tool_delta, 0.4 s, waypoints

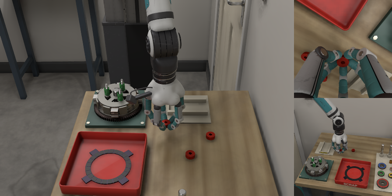R 22 656 767, 0 100 0, 46 0 89, 20, tips 0 -17 146, 16 -5 146, 11 14 146, -11 16 146, -17 -6 146. Base. Camera 1562, -3 59 80, 100 5 0

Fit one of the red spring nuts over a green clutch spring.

R622554430500501500485t500515491i478507485m486483487r513482487l521507486
